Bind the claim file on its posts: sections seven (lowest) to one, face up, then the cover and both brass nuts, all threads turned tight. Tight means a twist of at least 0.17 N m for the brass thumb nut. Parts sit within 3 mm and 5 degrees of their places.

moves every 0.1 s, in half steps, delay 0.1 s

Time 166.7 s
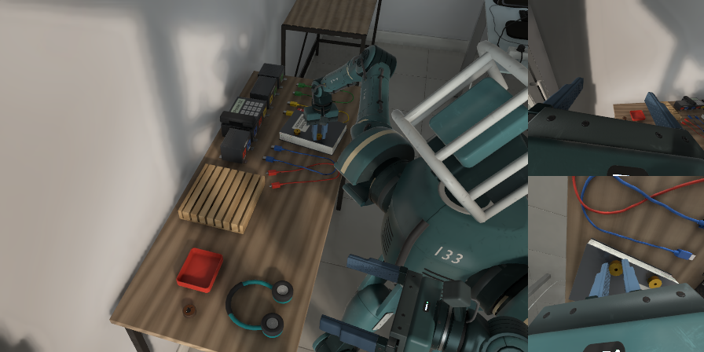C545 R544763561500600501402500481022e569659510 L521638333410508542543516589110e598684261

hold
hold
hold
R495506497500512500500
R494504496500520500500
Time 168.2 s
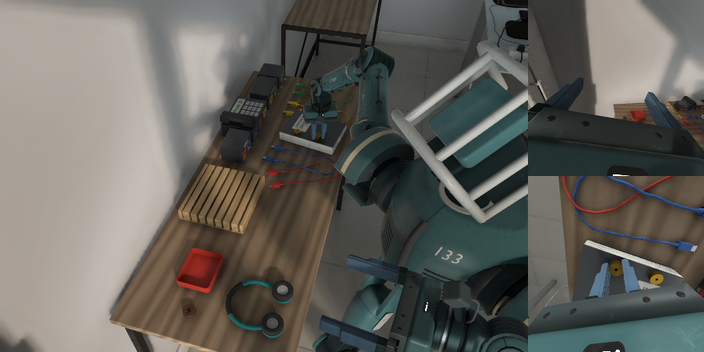C545 R543763562499600500400499491022e569660510 L521638333410508542543516589110e598684261

R508502491499474498500
R504502488499474498500
R501502489497494499500
R499504492497514499500
R497506497498516501500
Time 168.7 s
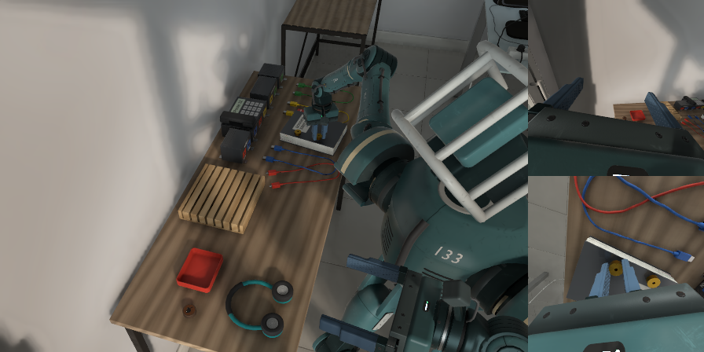C545 R544763561500600501403500478022e570659510 L521638333410508542543516589110e598684261

R498506501
R496508501
hold
hold
hold
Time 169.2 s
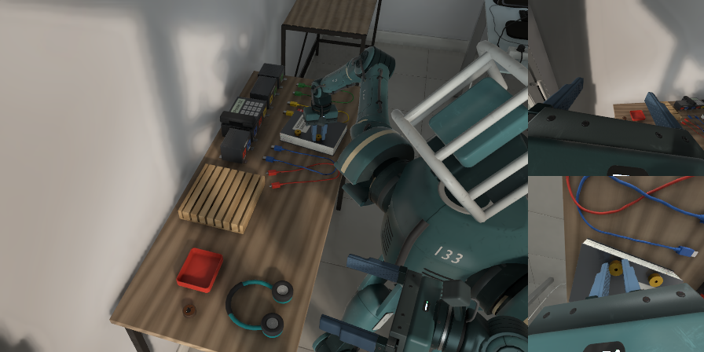C545 R544764561500600500401500484022e569660510 L521638333410508542543516589110e598684261

R498498501500496500500
R498500501500490500500
R498502501500486500500
R498504501500486500500
R498506501500488500500
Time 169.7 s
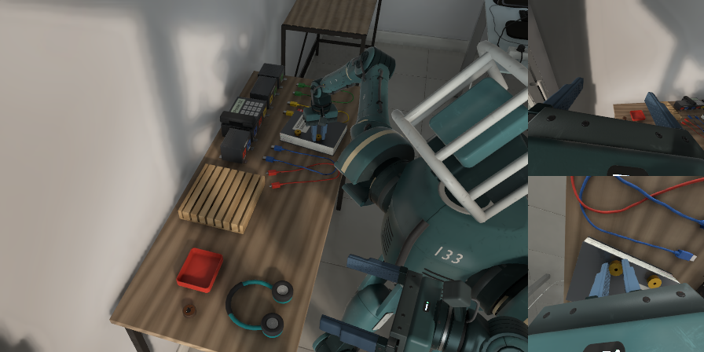C545 R544764561500600500403500478022e569660510 L521638333410508542543516589110e598684261

R498506501501488502500
R500504500
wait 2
R500506500
R500508500500508500500
R500510500500548500500
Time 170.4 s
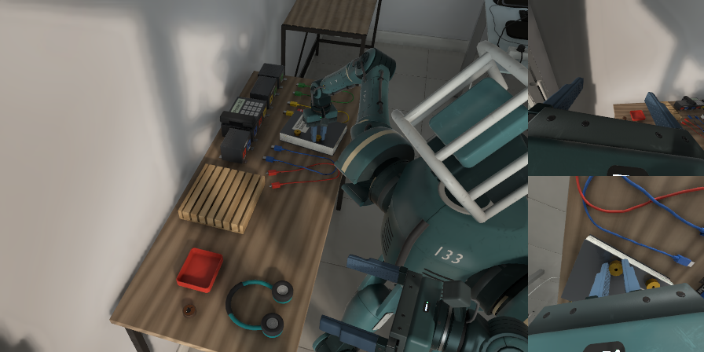C545 R543765561500600500404500471022e570661510 L521638333410508542543516589110e598684261

R500510500498594501500
R500510500498618501500e463488504
R500510500497624499500
R502510499499624498500
R502510499499626498500
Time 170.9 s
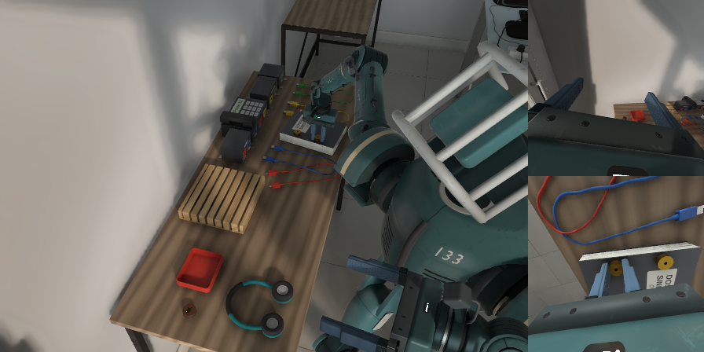C545 R543765561499600500410499545022e563658511 L521638332410507542543516589110e598684261

R502510499499626498500
R502510499497624499500
R502510499497624499500
R502510499497626499500
R504510499497626499500
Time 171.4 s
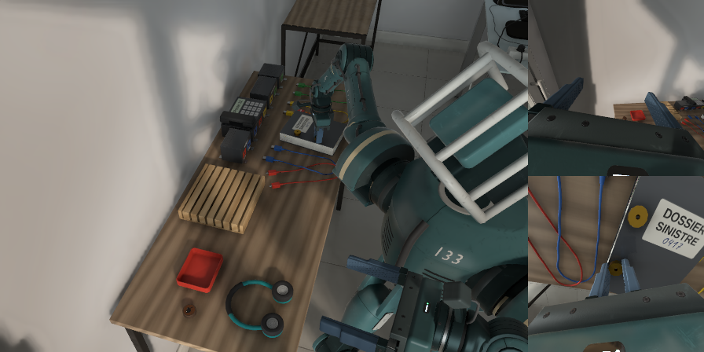C545 R543765561499600500499500600022e554656511 L521638332410508542543516589110e598684261

R504510499497624497500e468506500
R504510499497624497500e481506500
R502510499499626496500e494506502
R502510499499626498500e498504501
R502510499497624499500e498506501
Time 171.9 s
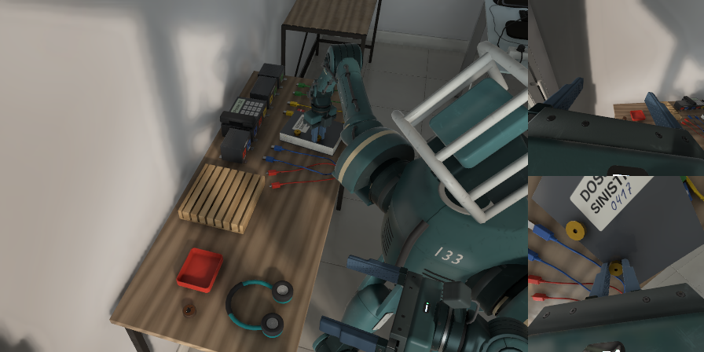C545 R543765561500600500588500547022e548655510 L521638332410508542543516589110e598684261

R502510499497624499500e498506501
R502510499497626499500e503506501
R502510499499626498500e501506502
R502510499499624498500e498504501
R502510499497624499500e498506501
